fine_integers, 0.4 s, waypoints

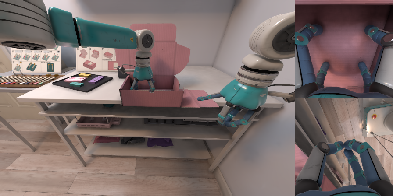R 418 -165 830, 4 1 -100, -60 80 -1, 4, tips 0 -8 123, 9 0 124, 0 9 123, -100 0 105. L 560 120 815, 0 0 -100, 58 82 0, 92, tips 0 53 123, 53 0 123, 0 -53 123, -52 0 123. Base. Head 12 32. Camera 162 18 1044, 83 17 -53, 21 -98 0
41823,-16540,82965,-9843,29419,17,407,0,-847,12291,937,0,12367,0,899,12340,-9979,0,10505,55954,12017,81479,9520,29921,-47,9215,0,5290,12287,5336,0,12287,0,-5265,12310,-5238,0,12312,0,0,0,2080,5655

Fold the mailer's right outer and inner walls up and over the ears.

40286,-16701,82319,-8436,29411,469,383,0,-835,12276,880,0,12370,0,874,12335,-9984,0,10445,55779,12003,80140,9544,29988,80,9681,0,5284,12291,5141,0,12386,0,-5738,12321,-5590,0,12353,-5,0,-1,2076,5655
